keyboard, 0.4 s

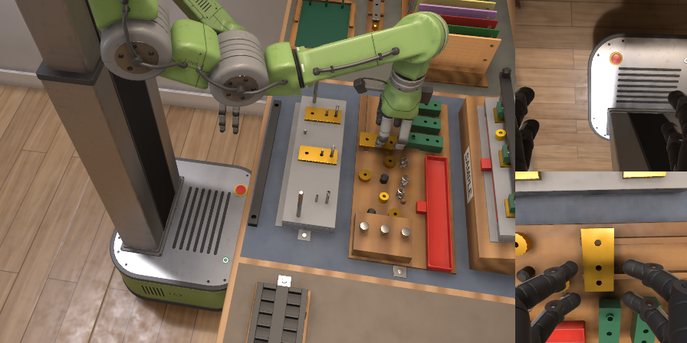R 264 824 655, 0 100 0, 16 0 99, 44, tips 18 -30 147, 18 30 147, -18 30 147, -18 -30 147. L -74 1090 955, 0 100 0, -16 0 -99, 126, tips 18 74 147, 18 -74 147, -18 -74 147, -18 74 147. Base. Camera 1692, -1 83 56, 100 1 0

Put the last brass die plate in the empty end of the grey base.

R> d1 f17 w1
